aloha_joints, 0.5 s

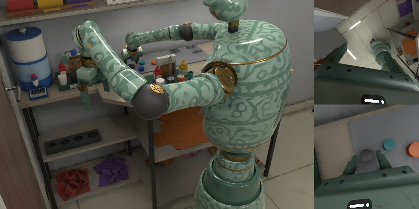R joints 84 24 -87 45 77 -84 -82, 699 -349 43, 33 -37 -87, -71 -70 3, 56. L joints 144 70 -113 101 162 -139 84, 413 410 324, 0 0 -100, 0 -100 0, 110. Torso joints 326. Base. Camera -135 1150 889, 34 -76 -56, -92 -39 -3
[2.512, 1.220, -1.965, 1.760, 2.830, -2.418, 1.463, 1.00, 1.467, 0.424, -1.512, 0.779, 1.353, -1.466, -1.439, 0.51, 0.326, 0.000, 0.000, 0.000]

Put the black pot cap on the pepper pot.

[2.512, 1.220, -1.965, 1.760, 2.830, -2.417, 1.463, 1.00, 1.437, 0.396, -1.515, 0.728, 1.324, -1.415, -1.459, 0.51, 0.326, 0.000, 0.000, 0.000]
